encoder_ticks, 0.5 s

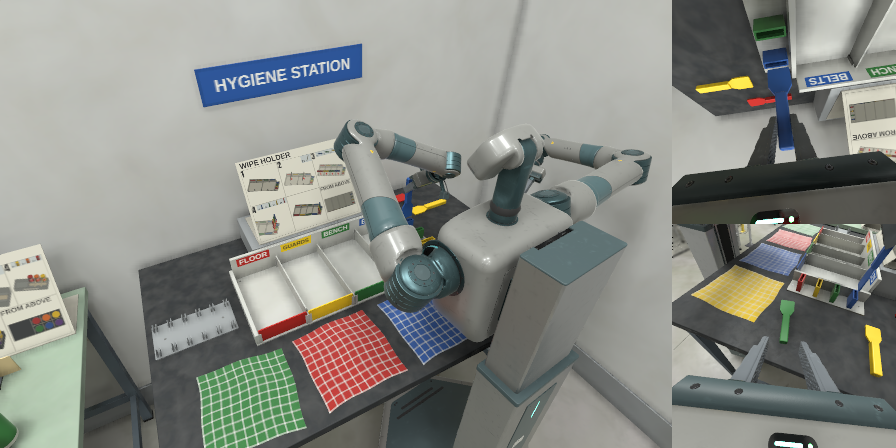R joints 71 93 -82 89 -41 93 -107, 377 -533 122, -13 76 -64, 99 17 0, 54. L joints 115 -10 -105 107 -114 83 -62, 560 -188 207, 70 -6 -71, 9 100 0, 23. Torso joints 665. Base. Camera -369 683 982, 69 -40 -60, -53 -85 -4
2856,3107,1113,3062,1585,3106,825,54,3356,1934,854,3270,750,2988,1337,23,665,0,0,2048

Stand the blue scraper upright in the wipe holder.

2856,3108,1113,3063,1585,3106,825,54,3337,1923,836,3264,729,2984,1351,1,665,0,0,2048
